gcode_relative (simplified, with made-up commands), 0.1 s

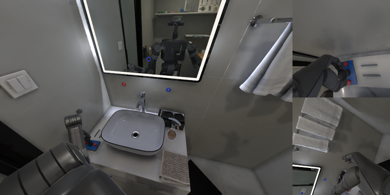R 384 -365 1126, 41 91 9, 85 -35 -39, 96, tips 15 -12 123, 21 106 124, 4 106 125, -13 107 122, -28 104 102. L 128 611 809, 35 -19 -92, 68 -62 39, 27, tips 16 -25 124, 24 -66 124, 6 -67 124, -10 -41 59, -21 -40 53. Base. Head 35 36. Camera 68 48 1440, 65 47 -60, 58 -82 -1

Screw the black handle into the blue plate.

T2 G91 G1 X0.0 Y0.0 Z0.0 A0.1 B0.0 C-9.0 S12.1
